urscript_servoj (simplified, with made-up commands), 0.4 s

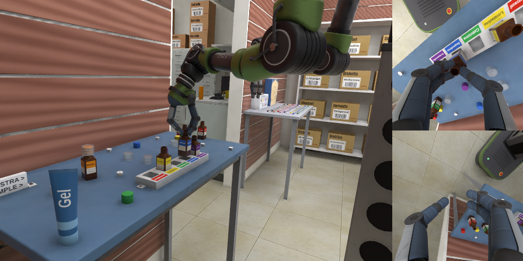R joints 17 4 105 -16 -77 -153, 501 -375 998, -5 5 -100, -70 71 7, 33, tips 0 -25 146, 12 24 146, -12 24 146. L joints -15 -6 101 -34 -87 -101, 434 174 905, -4 -9 -100, 44 89 -9, 6, tips 0 10 144, 12 -14 146, -12 -12 146. Torso joints 781. Base. Camera -155 765 1091, 66 -72 -22, -73 -68 4
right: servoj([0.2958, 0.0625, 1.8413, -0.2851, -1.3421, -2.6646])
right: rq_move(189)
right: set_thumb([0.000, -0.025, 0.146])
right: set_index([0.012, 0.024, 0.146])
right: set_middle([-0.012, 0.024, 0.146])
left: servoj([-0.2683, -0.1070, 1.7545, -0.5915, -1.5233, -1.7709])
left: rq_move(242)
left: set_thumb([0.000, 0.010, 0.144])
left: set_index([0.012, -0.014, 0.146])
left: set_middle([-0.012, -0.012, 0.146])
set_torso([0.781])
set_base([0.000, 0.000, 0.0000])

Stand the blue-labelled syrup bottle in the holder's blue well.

right: rq_move(188)
right: set_thumb([0.000, -0.026, 0.146])
right: set_index([0.012, 0.025, 0.147])
right: set_middle([-0.012, 0.025, 0.147])
left: servoj([-0.2529, -0.1049, 1.7026, -0.5663, -1.4655, -1.7761])
left: rq_move(255)
left: set_thumb([0.000, -0.010, 0.133])
left: set_index([0.012, 0.008, 0.136])
left: set_middle([-0.012, 0.007, 0.137])
